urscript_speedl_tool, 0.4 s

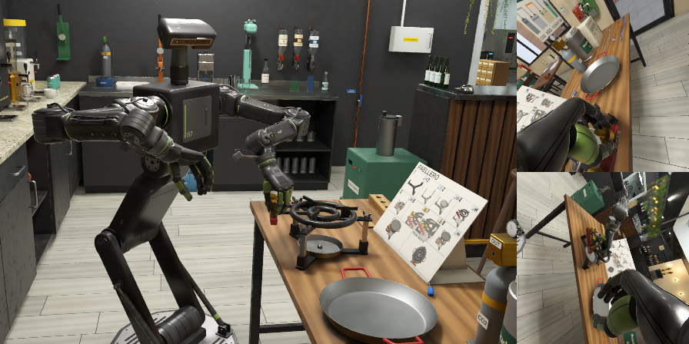R -141 422 1223, 37 91 -19, 62 -9 78, 27, tips 15 26 125, 21 68 126, 4 68 125, -13 69 122, -27 70 109. L 77 565 1499, 1 100 1, -68 0 74, 16, tips 16 -28 124, 23 -60 125, 6 -58 125, -10 -40 63, -21 -39 57. Base. Camera 734, 1 28 96, 100 -5 0

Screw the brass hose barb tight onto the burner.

speedl(in_tool([0.000, 0.000, 0.000, 0.00, 0.00, 0.00]), a=5) # right
rq_move(183) # right
set_thumb([0.000, 0.000, 0.000]) # right
set_index([0.000, 0.000, 0.000]) # right
set_middle([0.000, 0.000, 0.000]) # right
set_ring([0.000, 0.000, 0.000]) # right
set_little([0.000, 0.000, 0.000]) # right
speedl(in_tool([0.002, 0.000, 0.001, 0.01, 0.01, 1.71]), a=5) # left
rq_move(252) # left
set_thumb([0.000, 0.000, 0.000]) # left
set_index([-0.001, 0.007, -0.002]) # left
set_middle([0.000, 0.006, -0.001]) # left
set_ring([0.000, 0.000, -0.011]) # left
set_little([-0.001, 0.000, -0.007]) # left
set_base([0.000, 0.000, 0.000])
